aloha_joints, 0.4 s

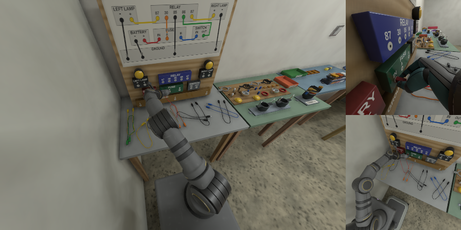R joints -30 56 -29 64 139 -43 -28, 709 21 130, 74 0 -67, -1 -100 0, 0, tips 10 31 103, 13 50 106, 6 38 53. Torso joints 517. Base. Head -15 48. Camera 13 138 668, 65 -17 -74, -26 -97 0
[-0.528, 0.969, -0.502, 1.118, 2.418, -0.747, -0.488, 0.00, 0.010, 0.031, 0.103, 0.013, 0.050, 0.106, 0.006, 0.038, 0.053, 0.517, 0.000, 0.000, 0.000, -0.260, 0.839]

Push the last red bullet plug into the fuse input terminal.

[-0.540, 0.944, -0.511, 1.166, 2.403, -0.719, -0.471, 0.07, 0.010, 0.027, 0.103, 0.013, 0.053, 0.106, 0.006, 0.038, 0.052, 0.517, 0.000, 0.000, 0.000, -0.259, 0.839]
